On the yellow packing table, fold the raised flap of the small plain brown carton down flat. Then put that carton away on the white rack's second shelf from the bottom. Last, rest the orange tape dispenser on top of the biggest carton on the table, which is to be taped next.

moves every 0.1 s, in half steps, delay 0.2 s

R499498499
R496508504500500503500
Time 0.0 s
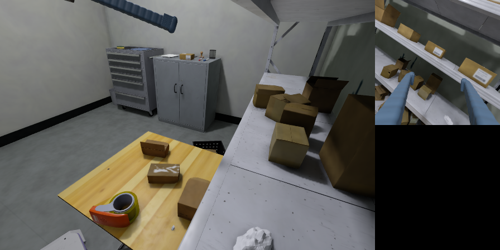C529 R486485377595522477487461409190e361366360

R491526514501502507494
R487548524501502510500
R481566532501502516495
R480580539503504520500
R475588544504506521495
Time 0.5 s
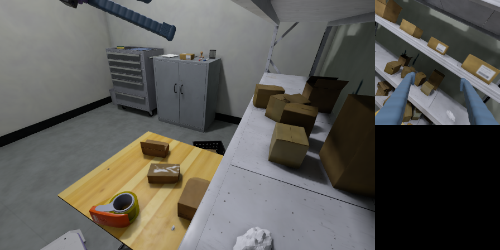C529 R484494381593527476488461409180e361367363

R475596546505506523500
R474596548507506524495
R473594546510504524500
R474594545510504524496
R475596544510506524500
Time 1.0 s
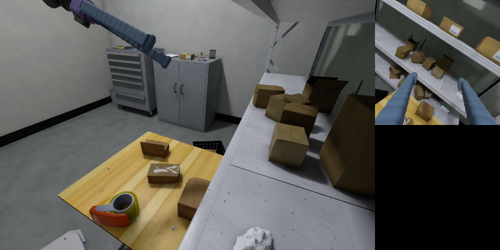C529 R477520394584545471489462408169e365376377

R475596546511508523495
R474594548512508521500
R473594546512506521495
R474594545514506523500
R474594545514506523495
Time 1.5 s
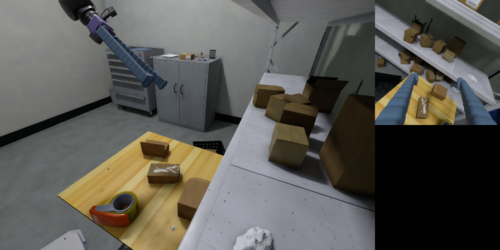C529 R471545406573562470489467406160e370386389

R475594546514506523500
R474594548514508520495
R474596548515508519500
R474596548517508520496
R473592546517508520500
